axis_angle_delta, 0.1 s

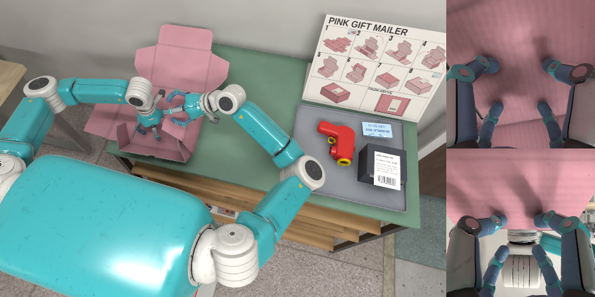R 417 26 975, -9 87 -48, -74 26 62, 47, tips 0 -30 124, 30 0 123, 0 30 123, -30 0 123. L 405 113 835, 0 0 -100, 58 -81 0, 71, tips 0 42 123, 42 0 123, 0 -42 123, -41 0 123. Base. Camera -16 -289 1723, 42 15 -90, 29 -96 -2

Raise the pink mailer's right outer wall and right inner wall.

right position: 0.1 -0.6 3.8; rotation: -0.99 -0.10 0.00 10.1; gripper: 4.9; thumb: 0.0 -0.2 0.0; index: 0.1 0.0 0.0; middle: 0.0 0.0 0.0; ring: 0.0 0.0 0.0
left position: -0.1 0.1 -1.4; rotation: 0.28 -0.87 -0.41 0.2; gripper: 6.9; thumb: 0.0 -0.1 0.0; index: 0.1 0.0 0.1; middle: 0.0 0.2 0.1; ring: -0.3 0.0 0.2
base: 0.0 0.0 0.0
